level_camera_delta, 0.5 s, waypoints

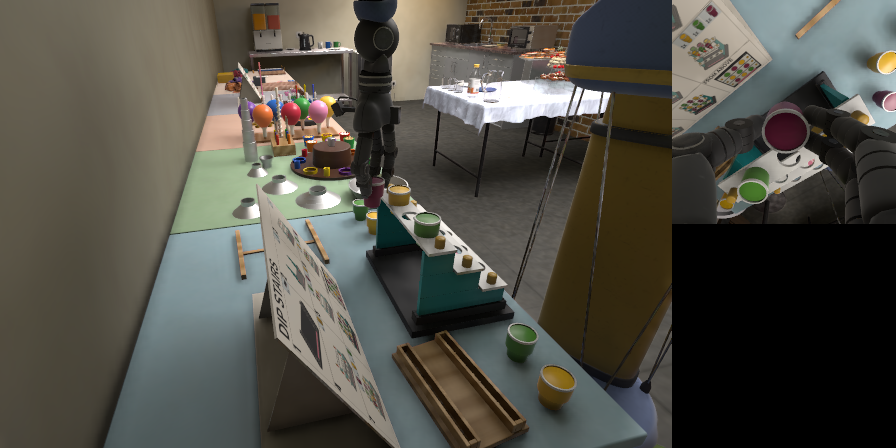R 66 294 723, -1 100 -1, 46 2 89, 38, tips 0 -31 176, 15 30 178, -15 30 178. Base. Camera 543, -1 47 88, 100 3 0

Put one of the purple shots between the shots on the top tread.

R576495472501526499485t500508498i500494499m500495498 B500500500
